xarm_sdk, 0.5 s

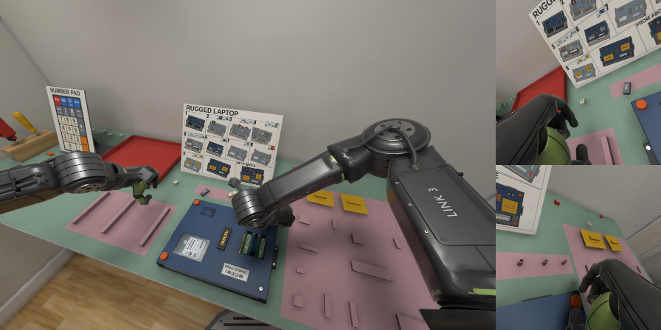R 380 -82 822, 1 -1 -100, 55 -83 2, 14, tips 17 27 107, 18 67 108, 6 44 74, -10 40 66, -22 39 59. L 430 300 906, -1 1 -100, -100 -1 1, 15, tips 17 -25 107, 18 -68 108, 6 -44 74, -10 -40 66, -21 -39 60. Base. Head 0 42. Camera 105 2 1322, 74 0 -67, 0 -100 0
right.set_servo_cartesian([379.9, -82.5, 822.3, 179.0, 0.0, 33.5])
right.set_gripper_position(121)
right.move_thumb(16.8, 26.6, 106.8)
right.move_index(17.5, 67.0, 107.9)
right.move_middle(6.2, 43.6, 74.1)
right.move_ring(-9.6, 40.0, 65.8)
right.move_little(-21.6, 39.4, 59.3)
left.set_servo_cartesian([430.0, 300.2, 905.9, 179.4, 0.3, -89.6])
left.set_gripper_position(137)
left.move_thumb(17.5, -25.2, 106.6)
left.move_index(17.6, -67.9, 108.0)
left.move_middle(6.5, -43.5, 74.5)
left.move_ring(-9.6, -40.5, 65.8)
left.move_little(-20.9, -39.4, 59.8)
base.move(0.0, 0.0, 0.0)
head.move(0.0, 42.1)

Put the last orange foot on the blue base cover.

right.set_servo_cartesian([379.9, -82.5, 822.2, 179.1, -0.2, 33.5])
right.set_gripper_position(41)
right.move_thumb(17.5, 32.6, 106.8)
right.move_index(17.7, 60.4, 108.1)
right.move_ring(-9.6, 39.8, 65.9)
right.move_little(-21.5, 39.5, 59.4)
left.set_servo_cartesian([429.9, 300.3, 905.9, 179.4, 0.3, -89.6])
left.set_gripper_position(139)
left.move_thumb(17.6, -25.8, 106.9)
left.move_index(17.6, -68.0, 108.0)
left.move_middle(6.5, -43.5, 74.6)
left.move_ring(-9.6, -40.2, 65.3)
left.move_little(-20.7, -39.4, 59.9)
base.move(0.0, -0.1, 0.0)
